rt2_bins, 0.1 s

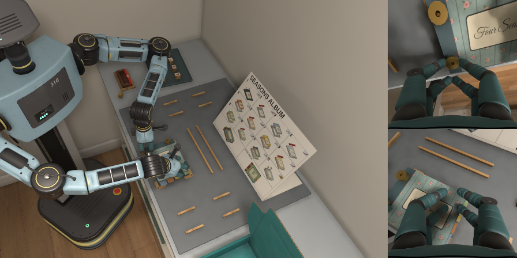R 547 157 73, 6 64 -77, 100 -9 0, 17, tips 19 -16 131, 19 17 131, -19 16 131, -19 -16 131. L 383 159 62, 0 0 -100, 67 -74 0, 18, tips 19 17 131, 19 -17 131, -19 -7 128, -19 7 128. Base. Camera 903 -374 1132, -30 53 -79, 84 54 4

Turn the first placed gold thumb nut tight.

0 128 128 128 128 128 128 216 128 128 128 128 128 128 128 128 128 128 128 128 128 128 128 128 128 126 247 128 129 128 128 127 128 128 128 128 128 128 128 128 128 128
